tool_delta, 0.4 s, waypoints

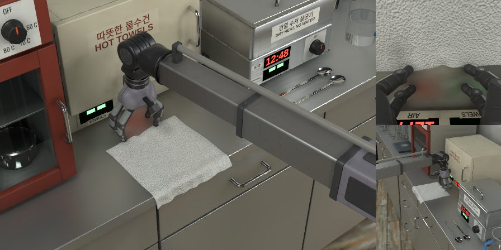R -142 1041 1236, -7 99 9, -79 -1 -61, 81, tips 19 -48 147, 18 49 147, -18 47 147, -18 -48 146. Camera 1908, -1 64 76, 100 1 0

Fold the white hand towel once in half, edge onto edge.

R491499502501498501480t500502500i500490500m500500500r500500501
